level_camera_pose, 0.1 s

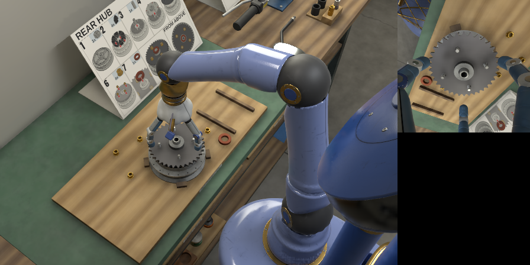R -55 1017 750, 0 100 1, -82 -1 58, 121, tips 0 -68 146, 60 34 147, -59 34 147. Camera 1157, 0 80 60, 100 0 0
R486754437500600501418499558121t500500500i500500500m500500500

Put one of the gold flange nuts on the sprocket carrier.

R486748437500600501418499558102t500507500i490495500m511494500
